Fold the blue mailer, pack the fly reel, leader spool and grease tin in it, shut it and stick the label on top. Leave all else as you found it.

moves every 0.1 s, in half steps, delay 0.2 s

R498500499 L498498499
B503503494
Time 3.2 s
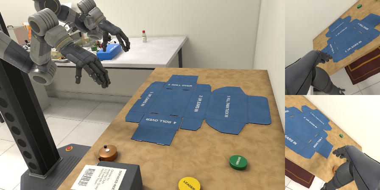C527 R447570426500600500594500466096t515488623i521606624m504606625r487607622l472604602e384571472 L458569514500600500406500534096t515512623i521394624m504394625r487393622l472396602e422557590

B511510479
B522518461
B530523449
B531524446
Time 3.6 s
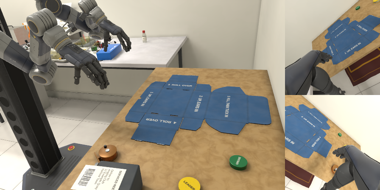C527 R446569423500600500592500462096t515488623i521606624m504606625r487607622l472604602e386571472 L461568511500600500407500538096t515512623i521394624m504394625r487393622l472396602e427557589

B527522452
R491496500 B519515466
B508506485
L487494499
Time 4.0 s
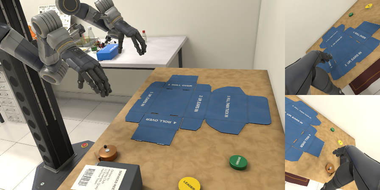C527 R450570414499600500586501450096t515488623i521606624m504606625r487607622l472604602e396571470 L477569499499600500414499550096t515512623i521394624m504394625r487393622l472396602e454557579

hold
hold
hold
hold
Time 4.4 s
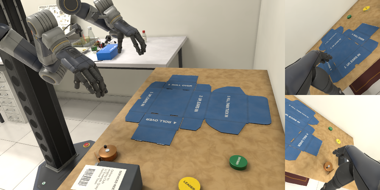C527 R448569412500600500585500447096t515488623i521606624m504606625r487607622l472604602e397571470 L477568496500600500415500553096t515512623i521394624m504394625r487393622l472396602e458557577

hold
hold
hold
hold
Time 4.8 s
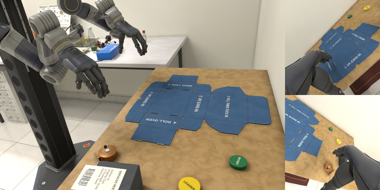C527 R449570412500600500585500447096t515488623i521606624m504606625r487607622l472604602e397571470 L478569496500600500415500552096t515512623i521394624m504394625r487393622l472396602e458557577

hold
R504498500
R517492503498496496500
R534486505496492491500e507496492
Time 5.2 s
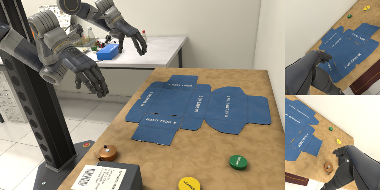C527 R449570412500600500585500447096t515488623i521606624m504606625r487607622l472604602e397571470 L478569496500600500415500552096t515512623i521394624m504394625r487393622l472396602e458557577

R554480510495488488500e510496487
R574474515493486487500e514492483
R589466521491482483500e516490479
R601462532491478479500e517490478
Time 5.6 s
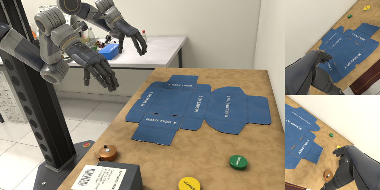C527 R459566413506600497588493454096t515488623i521606624m504606625r487607622l472604602e398571469 L478569496500600500415500552096t515512623i521394624m504394625r487393622l472396602e458558577

R610458541492478477500e520488472
R614458551492476477500e520486468
R616460559492474477500e521484463
R615466565494474478500e521482459
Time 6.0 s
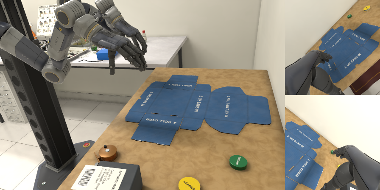C527 R479559419519598493592480467096t515488623i521606624m504606625r487607622l472604602e403568464 L478569496500600500415500552096t515512623i521394624m504394625r487393622l472396602e458558577

R608476568497476480500e520480456
R599490565498478483500e518480453
R590506556499480486500e515478449
R579522543501484489500e514476446
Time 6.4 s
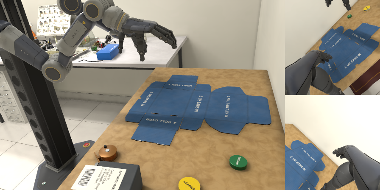C527 R508552435535594494593465488096t515488623i521606624m504606625r487607622l472604602e408564455 L478569496500600500415500552096t515512623i521394624m504394625r487393622l472396602e458557577

R567536524502488492500e513476445
R555550504e508476445
R546558480504500498500e505472446
R535564458504506500500e504472447
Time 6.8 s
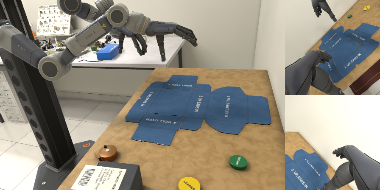C527 R525558442541591498591459498096t515488623i521606624m504606625r487607622l472604602e411558444 L478569496500600500415500552096t515512623i521394624m504394625r487393622l472396602e458558577

R524564438502510501500e503472451
R515560421502512501500e499474453
R506554412503514499500e499474458
R499546408501516498500e497478464
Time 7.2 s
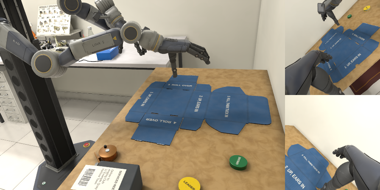C527 R533572432539592497592461492096t515488623i521606624m504606625r487607622l472604602e412552433 L478568496500600500415500552096t515512623i521394624m504394625r487393622l472396602e458557577

R495534412498516499500e499478469
R490528421498514499500e499482474
R490518432498512499500e496484482
R489512450498508499500e500490488
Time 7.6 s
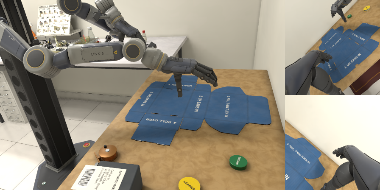C527 R533582413539592493590460482096t515488623i521606624m504606625r487607622l472604602e411547424 L478569496500600500415500552096t515512623i521394624m504394625r487393622l472396602e458558577

R492506473498504499500e501494494
R494500490e501496498
R496498500500502500500
hold
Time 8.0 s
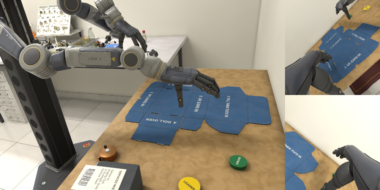C527 R532584403539591490589460478096t515488623i521606624m504606625r487607622l472604602e410546421 L478569496500600500415500552096t515512623i521394624m504394625r487393622l472396602e458558577

hold
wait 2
R496496500
R493496501
R493496501
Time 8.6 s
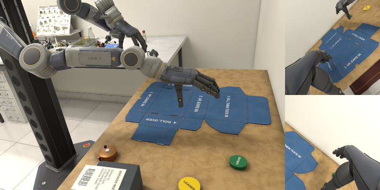C527 R532584403539592490589460477096t515488623i521606624m504606625r487607622l472604602e410545421 L478569496500600500415500552096t515512623i521394624m504394625r487393622l472396602e458557577

hold
hold
L535506499498500496500
L572514499496500491500
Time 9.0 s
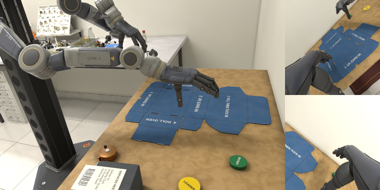C527 R531584403539592490589460477096t515488623i521606624m504606625r487607622l472604602e410546421 L478569496500600500415500552096t515512623i521394624m504394625r487393622l472396602e458557577

L591518501493498489500
L598518501491500488500e487504511
L604518499492500486500e496498507
L607520498492498486500e503498499
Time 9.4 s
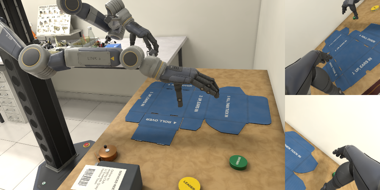C527 R532584403539592490589460477096t515488623i521606624m504606625r487607622l472604602e410546421 L491571496505600497415505552096t515512623i521394624m504394625r487393622l472396602e455559580

L608520499492498486500e506500494
L611518499493500484500e511498488
L613518500493500484500e516494484
L613518500490498485500e521492480
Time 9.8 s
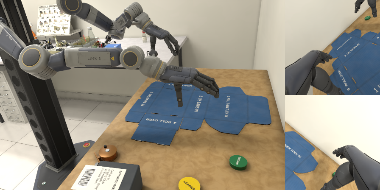C527 R532584403539592490589460477096t515488623i521606624m504606625r487607622l472604602e410546420 L518576495515599491416517551096t515512623i521394624m504394625r487393622l472396602e455558580

L611516499490498485500e525488475
L609516498493498484500e528486470
L605516497492500486500e530482467
L599514499492500486500e532480463
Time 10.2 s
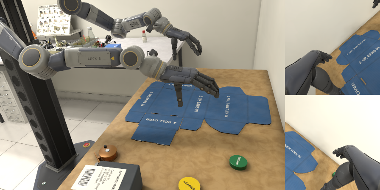C527 R532584403539592490589460477096t515488623i521606624m504606625r487607622l472604602e410546420 L543580495524596485418528549096t515512623i521394624m504394625r487393622l472396602e460556576

L595512499492498486500e534476460
L583508499493498487500
L551502499496498491500
L516498500
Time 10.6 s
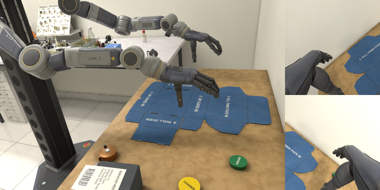C527 R532584403539592490589460477096t515488623i521606624m504606625r487607622l472604602e410546420 L565584494532593480420538547096t515512623i521394624m504394625r487393622l472396602e467552569

hold
hold
hold
hold
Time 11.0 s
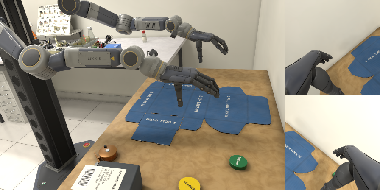C527 R532584403539592490589460477096t515488623i521606624m504606625r487607622l472604602e410546420 L570584494535591480421541546096t515512623i521394624m504394625r487393622l472396602e469550566

L495498497
hold
L495496497
hold
hold
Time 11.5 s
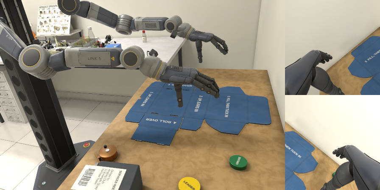C527 R532584403539592490589460477096t515488623i521606624m504606625r487607622l472604602e410546420 L569584494535591479421541546096t515512623i521394624m504394625r487393622l472396602e469550566

hold
R496502500 L497502501
R496514500e503514502 L497514501e502514497
R496532502e503532502 L496532500e504532498
R497546501e503542502 L497544498e502544497
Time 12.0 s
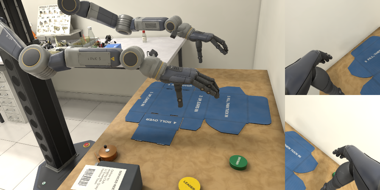C527 R532584403539592490589460477096t515488623i521606624m504606625r487607622l472604602e410546421 L569585494535591479421541546096t515512623i521394624m504394625r487393622l472396602e469550566

R497550501e504544505 L498550499e501546494
R496550500e503544506 L497552501e501546494
R495544502e502542504 L496544500e500544496
R496540500e502540501 L496538500e503542495
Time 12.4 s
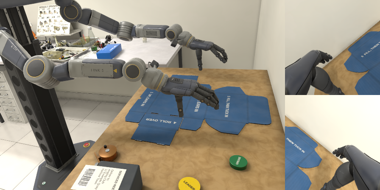C527 R532595403539592490589460477096t515488623i521606624m504606625r487607622l472604602e410555421 L569596494535591480421541546096t515512623i521394624m504394625r487393622l472396602e469559565

R496532500e503540499 L497530498e504538498
R496516500e503528499 L497516498e505524498
Le504508498
L497496501
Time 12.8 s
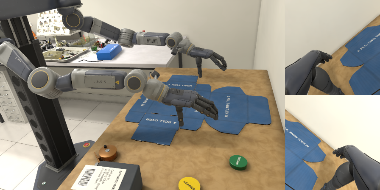C527 R532603403539592490589460477096t515488623i521606624m504606625r487607622l472604602e410564421 L569603494535591479421541546096t515512623i521394624m504394625r487393622l472396602e469568566

hold
hold
R497504501 L497502498
R496516500 L497516498
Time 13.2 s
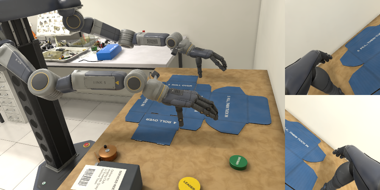C527 R532603403539592490589460477096t515488623i521606624m504606625r487607622l472604602e410566420 L569604494535591479421541546096t515512623i521394624m504394625r487393622l472396602e469570566

R496528500 L496530500
R493532501 L493532501500502500500
R488524505 L489524503
R473512512 L475512511500500500500
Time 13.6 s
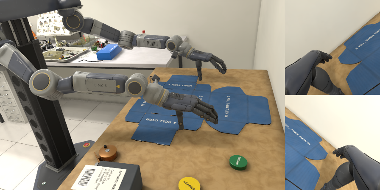C527 R532608403539592490589460477096t515488623i521606624m504606625r487607622l472604602e410566421 L569608494535591479421541546096t515512623i521394624m504394625r487393622l472396602e469571565

R458506518 L457508519
R450506523 L447506525
R446506527t501497499 L444506526t500505498
R443506528500498500500t501496499 L443506528500498500500t500506498
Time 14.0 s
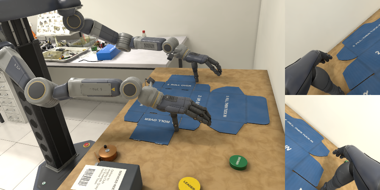C527 R526610406539591490589459477096t515491624i521606624m504606625r487607622l472604602e405572420 L563610497535591479421541546096t515508624i521394624m504394625r487393622l472396602e465575568

R441506527t501495498 L440506528t501508498e450532531
R440506528t501494498 L438506529t501509497
R440504528t501494498e451538502 L439506530t501509497
R442504529e452534503 L439506530
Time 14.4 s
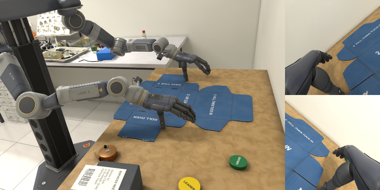C527 R514610412539591490589459478096t515490623i521606624m504606625r487607622l472604602e394583418 L551610503535591479421541546096t515510624i521394624m504394625r487393622l472396602e455582575

R442504529 L439504530
R443506528 L440504528
R446506527t501496499 L443506528
R449504526500498500500 L447506525500498500500
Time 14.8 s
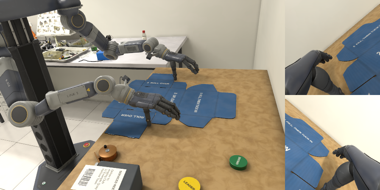C527 R502610418540591490589459478096t515488623i521606624m504606625r487607622l472604602e384591419 L539610509535591480421541546096t515513623i521394624m504394625r487393622l472396602e443588581

R455504523 L453506522e451516509
R472506514 L470506513e473506508
Le489502503
Lt500504499
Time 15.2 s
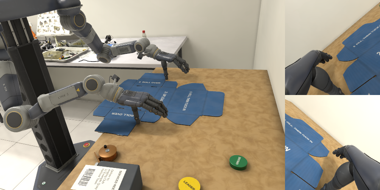C527 R493610423540591490589459479096t515487623i521606624m504606625r487607622l472604602e375597423 L529610514536591480420541545096t515513623i521394624m504394625r487393622l472396602e431593583

hold
R497498501 L497500501t500503499
R501464498 L500480500t500502499
R503428499 L503456499
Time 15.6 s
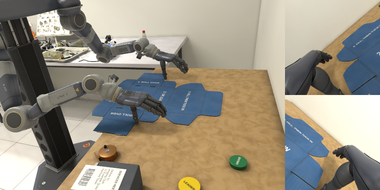C527 R492610423540591490589459479096t515487623i521606624m504606625r487607622l472604602e374597423 L528610514535591480420540545096t515514622i521394624m504394625r487393622l472396602e430592584

R491424508499492502500t500502501 L504446498t500498501
R474442522500482504500t499503501e503482470 L504454498501502498500t500497501
R446458543500476504500e482494478 L505472498502514501500
R420464565499474506500e468508496 L507488499502528501500
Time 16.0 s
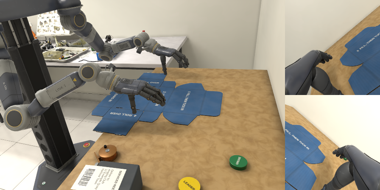C527 R492597425539592492590460483096t516485622i521606624m504606625r487607622l472604602e378594420 L529602514535591480420540545096t515515622i521394624m504394625r487393622l472396602e434590585

R399470581500472509500 L511498509502536501500
R386476585500470509500 L514502515502538501500
R383484576501470507500 L519502520502540501500
R388494561500468509500 L518504522502542504500
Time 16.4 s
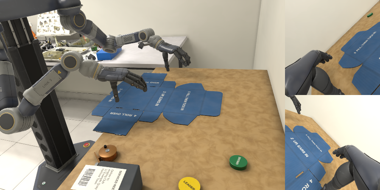C527 R477591437536593497593464499096t515487623i521606624m504606625r487607622l472604602e372595419 L531600514530592476429539559096t515512623i521394624m504394625r487393622l472396602e440581592

R397512543499460511500e442520525 L520506525501540503500
R405530529499452511500e437520531 L522510526502540501500
R411550519499450511500 L523516529502540501500
R414566514499452511500 L523518532502538501500
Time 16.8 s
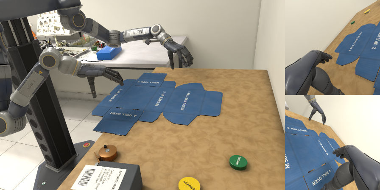C527 R450591452529595506592470527096t515487623i521606624m504606625r487607622l472604602e359601425 L536602520519593469452536580096t515512623i521394624m504394625r487393622l472396602e447574593

R422574509500456509500 L523522532502534501500
R431572505500460509500 L522520531502530501500
R457546503500474504500 L512512519503518499500
R483518502501490503500
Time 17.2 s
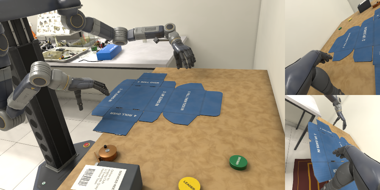C527 R433604455520597513579476557096t515487623i521606624m504606625r487607622l472604602e347607445 L541606527509594466475535590096t515512623i521394624m504394625r487393622l472396602e458569586

L497500501
hold
hold
hold
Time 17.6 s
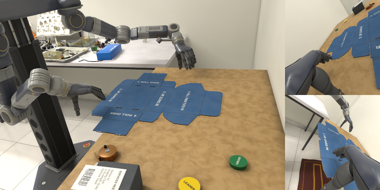C527 R429608455517597515574478563096t515487623i521606624m504606625r487607622l472604602e347608456 L542607528507594467480534592096t515512623i521394624m504394625r487393622l472396602e462567583

R498502499
L497498501
L497498501
hold
hold
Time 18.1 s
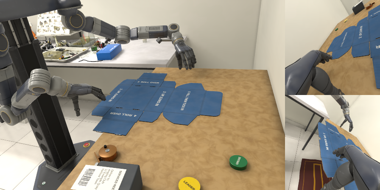C527 R429609455517598514575478563096t515487623i521606624m504606625r487607622l472604602e347608456 L542607528507594467480534592096t515512623i521394624m504394625r487393622l472396602e462567583

hold
Lt505497501i500497499m500499500
Lt532478502i501487494m500492499r500497499
Lt555447490i503478488m500478495r499488496l498496497
Lt553421470i505469477m500465486r497476488l494493495
Lt517412454i504475480m500469484r496473484l491487489
Lt485433461m500481487r497481487l491485486
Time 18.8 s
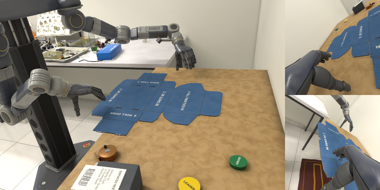C527 R429609455517597515575478563096t515487623i521606624m504606625r487607622l472604602e347608456 L542607529507594467480534592093t549491624i522383619m504384624r487389620l472395602e462567583

Li501494494m500490491r498490492l494489489
Lt487488494i501497496m501493493r499492492
Lt493496499i501497496r499494493l498496495
Rt505504501i500503499 Li501498497l498495494
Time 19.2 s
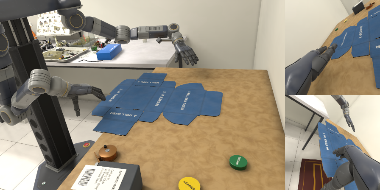C527 R429609455517597515575478563096t515487623i521606624m504606625r487607622l472604602e347608456 L542607529507594467480534592031t562400577i526358600m504352607r483361604l462383592e462567583

Rt534525502i501513494m500508499r500503499 Lt497498499i500497496m500499499
Rt557554489i503522488m500522495r499512496l498504497 Lt501500499i500497496
Rt552580469i505531477m500535486r497524488l494507495
Rt514587454i504525480m500531484r496527484l491513489 Lt501500500
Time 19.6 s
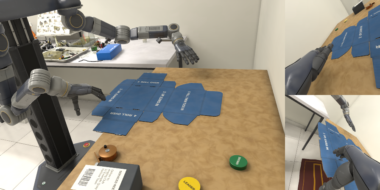C527 R429609455517597515575478563096t519490624i521608624m504607625r487607622l472604602e347608456 L542607529507594467480534592029t556397575i527358599m505347602r482356598l461380589e462567583

Rt484565462m501519487r497519487l491515486 Lt499499500i500498498
Ri501506494m501510491r498510492l494511489 Li500497496
Rt488512493i501503496m500507493r499508491 Li500498497
Rt494504498i501503496m500505495l498504495
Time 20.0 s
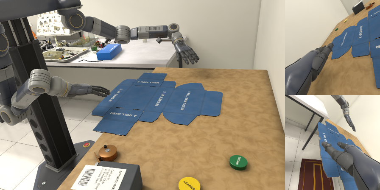C527 R429609455517597515575478563038t570590583i526640601m504646609r484636606l464614595e347608456 L542607529507594467480534592030t557397575i526357598m505347602r482355597l460379588e462567583

Rl498505494 Li500501501 B498504497
Rt498501499i500501499 B492514488
Rt499501499r500501500 B484528476
R498498508i500499501 B478539466
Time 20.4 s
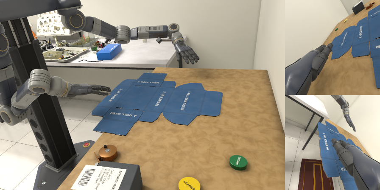C527 R429609455517597515575478563030t556603575i527644596m504653602r483644597l461619590e347608456 L543607528507594467480534592030t556396574i527356596m505347602r482355597l460379588e462567584

B475545461
B475545462
B478538467
B485526477
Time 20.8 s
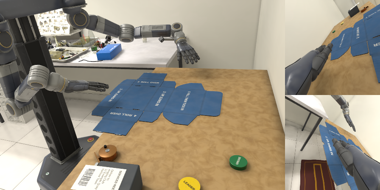C527 R425609467518597513580478555029t556604574i527643597m504653602r483645597l460621588e343608476 L544607530504594466489534593030t556396574i526357597m505347602r482355597l460379588e469567592

B494511489
hold
hold
hold
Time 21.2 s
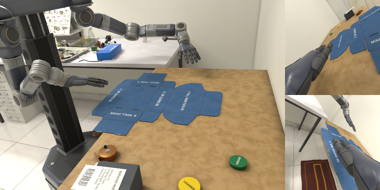C527 R422609477519598511584478550029t555604574i527643597m504653602r483645597l460621588e341608491 L546607531502594466496534594030t556396574i526357597m505347602r482355597l460379588e476567597

hold
hold
hold
hold
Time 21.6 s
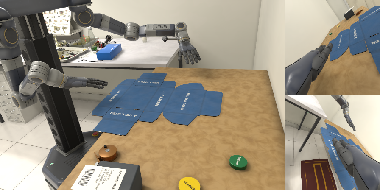C527 R422609475519597512584478549029t555604574i527643597m504653602r483645597l460621588e341608490 L546607529502594466496534594030t556396574i526357597m505347602r482355597l460379588e475567597

hold
R497518501 L497522501
R497536501 L497548501
R497544501 L497562501
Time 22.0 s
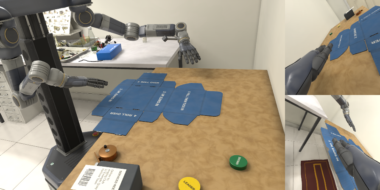C527 R422609476519597512584478550029t555604574i527643597m504653602r483645597l460621588e341608490 L546607530502594466495534594030t556396574i526357597m505347602r482355597l460379588e475567597

R497548501 L498562499
R496548502 L497560498500502500500
R496542500 L497552498
R496532500 L498532499
